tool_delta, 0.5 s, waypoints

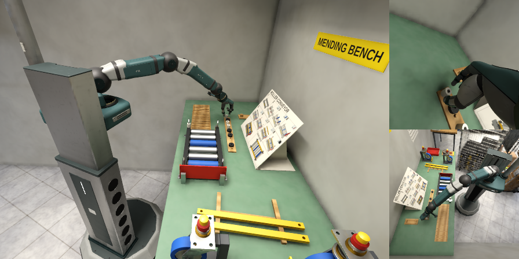R 241 608 1231, 3 100 2, 88 -3 48, 19, tips 15 23 124, 15 71 125, 6 44 74. Base. Camera 654, 1 52 86, 100 -2 0

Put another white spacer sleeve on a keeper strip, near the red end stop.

R500500513500500500488t500507500i500490500m500500500 B500500500
